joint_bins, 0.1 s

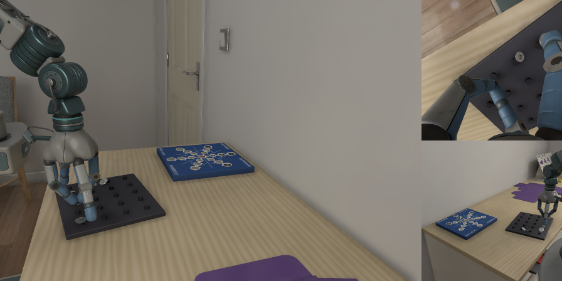R joints 110 -76 24 113 0 43 -48, 307 -356 59, 0 0 -100, 97 25 0, 0, tips 0 -7 158, 102 0 153, 0 9 158, -104 0 153. Torso joints 547. Base. Camera 321 -1077 403, 38 88 -29, 92 -39 3

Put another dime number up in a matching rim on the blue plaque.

128 129 127 126 128 130 127 0 128 128 128 128 128 128 128 128 128 129 128 129 128 128 128 128
